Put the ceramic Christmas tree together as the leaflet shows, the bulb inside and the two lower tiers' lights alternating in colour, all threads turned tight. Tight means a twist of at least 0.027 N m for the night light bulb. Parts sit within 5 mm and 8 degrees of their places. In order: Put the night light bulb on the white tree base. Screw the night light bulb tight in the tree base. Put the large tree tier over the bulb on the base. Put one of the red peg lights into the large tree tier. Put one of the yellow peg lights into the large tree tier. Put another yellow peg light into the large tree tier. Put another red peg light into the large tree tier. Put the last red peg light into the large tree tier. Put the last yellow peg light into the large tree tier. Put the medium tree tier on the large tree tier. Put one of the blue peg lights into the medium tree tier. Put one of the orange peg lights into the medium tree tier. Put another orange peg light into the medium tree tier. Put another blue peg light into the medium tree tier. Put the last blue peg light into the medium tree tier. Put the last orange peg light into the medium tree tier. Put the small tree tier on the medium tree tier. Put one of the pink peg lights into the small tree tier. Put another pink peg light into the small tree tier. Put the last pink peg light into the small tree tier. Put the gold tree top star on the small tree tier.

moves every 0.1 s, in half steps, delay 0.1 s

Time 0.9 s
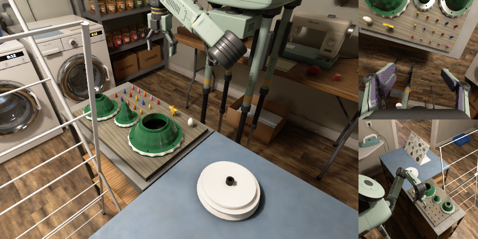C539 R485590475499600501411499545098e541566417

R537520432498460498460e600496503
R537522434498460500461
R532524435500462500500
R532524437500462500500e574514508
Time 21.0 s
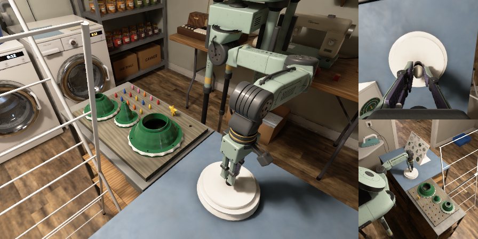C539 R541626345500600500585500552023e601580411

R498500500500614500500
R498500500500608500500
R498500500500568502500
R498500502500526502500
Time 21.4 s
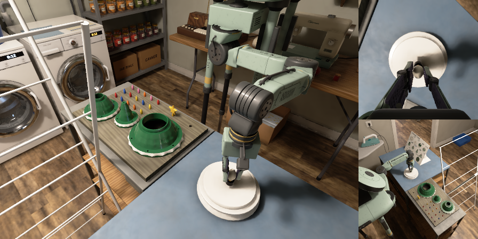C539 R541626345500600500597500476023e601582410

hold
R498500502502500500500
R498500500502500500500
hold
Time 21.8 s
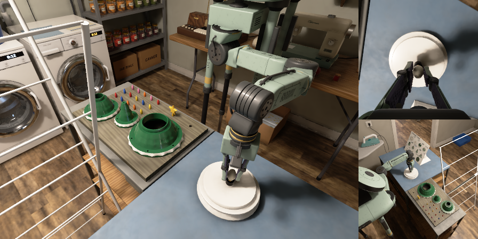C539 R541626345500600500593500464023e601583410

hold
R498500502500498500510
hold
hold
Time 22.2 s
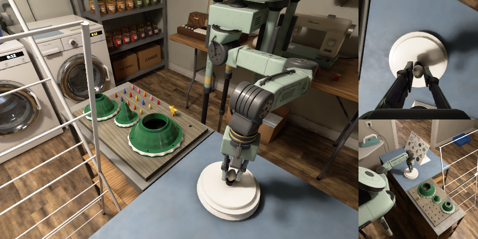C539 R541626345500600500593500464025e601583410

hold
R500500498500494500500e503492505
R500500500500456500500e502492502
R502498500500414500500
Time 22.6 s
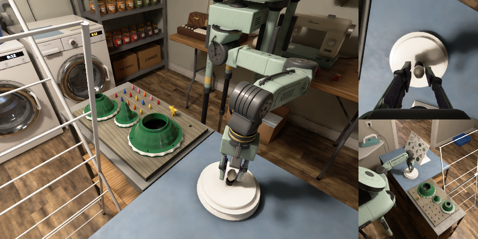C539 R541626345500600500594500466033e601582410

R500500500500392500500e502492502
R500500500500386500500
R500500500500388500500e503490505
R500500500500388500500
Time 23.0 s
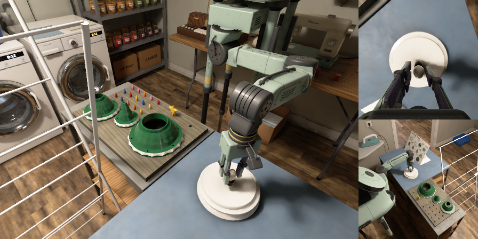C539 R541626345500600500594500534033e601581411

R500500500500386500500e500488502
R500500500500388500500
R502500500500386500500e500486502
R500500500500386500500
